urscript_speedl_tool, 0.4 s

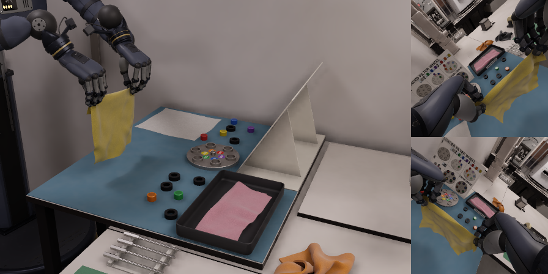R -284 416 1149, 3 99 11, 97 0 -26, 0, tips 16 42 124, 21 56 125, 3 51 125, -12 48 121, -27 51 109. L -206 441 1304, -4 100 -6, -82 0 57, 0, tips 15 -35 123, 20 -49 125, 4 -48 124, -13 -47 122, -28 -49 109. Base. Camera 670, 1 41 91, 100 -2 0

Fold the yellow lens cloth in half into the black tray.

speedl(in_tool([-0.007, -0.023, 0.002, -0.01, 0.01, -0.03]), a=5) # right
rq_move(255) # right
set_thumb([0.000, 0.000, 0.000]) # right
set_index([0.000, 0.000, 0.000]) # right
set_middle([0.000, 0.000, 0.000]) # right
set_ring([0.000, 0.000, 0.000]) # right
set_little([0.000, 0.000, 0.000]) # right
speedl(in_tool([0.013, 0.022, 0.012, -0.01, 0.00, -0.02]), a=5) # left
rq_move(255) # left
set_thumb([0.000, 0.000, 0.000]) # left
set_index([0.000, 0.000, 0.000]) # left
set_middle([0.000, 0.000, 0.000]) # left
set_ring([0.000, 0.000, 0.000]) # left
set_little([0.000, 0.000, 0.000]) # left
set_base([0.000, 0.000, 0.000])
